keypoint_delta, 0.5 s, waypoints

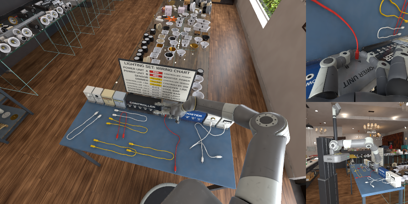R 105 916 538, -54 82 18, -81 -57 17, 15, tips 0 -20 176, 30 114 166, 0 19 177, -30 126 156. Base. Head 48 54. Camera 969, 0 81 59, 100 0 0

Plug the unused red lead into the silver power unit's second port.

R487474447517507508507501519t500496500i500511491m500503501r500499501 B500500500
